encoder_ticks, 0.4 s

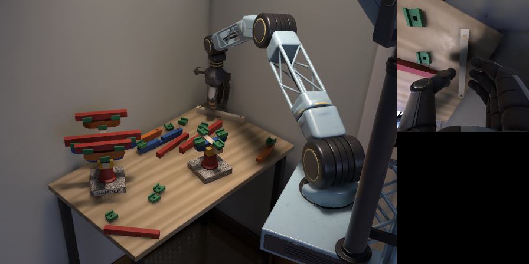R joints 48 62 10 62 -12 58 49, 683 -595 75, -3 0 -100, 7 -100 0, 29, tips 0 -28 176, 30 25 178, 0 25 178, -30 25 178. Torso joints 470. Camera -102 1186 1226, 36 -74 -56, -89 -45 1
2596,2753,2161,2751,1913,2713,2607,29,0,-28,176,30,25,178,0,25,178,-30,25,178,470

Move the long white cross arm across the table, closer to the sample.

2579,2768,2142,2725,1882,2774,2625,29,0,-27,176,30,25,178,0,25,178,-30,25,178,469
